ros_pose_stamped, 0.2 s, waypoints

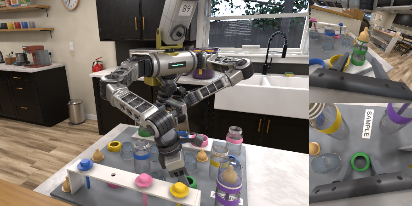R 594 -334 25, 20 32 -93, 83 -55 0, 54. L 247 -205 94, 5 -98 -17, -100 -5 0, 68. Base. Camera 968 -669 450, -81 49 -33, 52 85 -2
right_pose: {position: {x: 0.5937, y: -0.3340, z: 0.0254}, orientation: {x: -0.865, y: -0.464, z: -0.168, w: 0.093}}
right_gripper: {position: 0.0542}
left_pose: {position: {x: 0.2471, y: -0.2055, z: 0.0943}, orientation: {x: 0.555, y: -0.528, z: 0.464, w: 0.444}}
left_gripper: {position: 0.0676}
base: {forward: 0.0000, left: 0.0000, turn_left: 0.000}

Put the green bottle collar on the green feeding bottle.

right_pose: {position: {x: 0.5714, y: -0.3320, z: 0.0654}, orientation: {x: -0.831, y: -0.522, z: -0.161, w: 0.104}}
right_gripper: {position: 0.0473}
left_pose: {position: {x: 0.2484, y: -0.2415, z: 0.0843}, orientation: {x: 0.555, y: -0.529, z: 0.464, w: 0.443}}
base: {forward: 0.0000, left: 0.0000, turn_left: 0.001}
